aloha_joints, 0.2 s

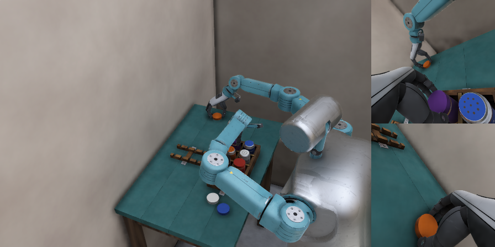R joints 102 36 -86 37 107 -58 -35, 734 -349 867, 0 0 -100, 86 50 0, 47, tips 15 14 124, 21 78 126, 4 75 125. L joints 116 -1 -91 86 72 -63 52, 517 -155 940, 1 -2 -100, -74 67 -2, 46, tips 15 -16 124, 21 -77 125, 4 -76 125. Torso joints 177. Base. Camera -55 914 2004, 49 -61 -62, -82 -57 -8
[2.020, -0.016, -1.597, 1.507, 1.265, -1.095, 0.914, 0.47, 0.015, -0.016, 0.124, 0.021, -0.077, 0.125, 0.004, -0.076, 0.125, 1.782, 0.622, -1.505, 0.647, 1.869, -1.008, -0.606, 0.49, 0.015, 0.014, 0.124, 0.021, 0.078, 0.126, 0.004, 0.075, 0.125, 0.177, 0.000, 0.000, 0.000]

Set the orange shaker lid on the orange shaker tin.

[2.019, -0.016, -1.597, 1.506, 1.265, -1.094, 0.913, 0.50, 0.016, -0.015, 0.124, 0.021, -0.079, 0.125, 0.004, -0.078, 0.125, 1.780, 0.619, -1.505, 0.643, 1.870, -1.008, -0.608, 0.32, 0.016, 0.027, 0.122, 0.021, 0.071, 0.124, 0.004, 0.074, 0.124, 0.177, 0.000, 0.000, 0.000]
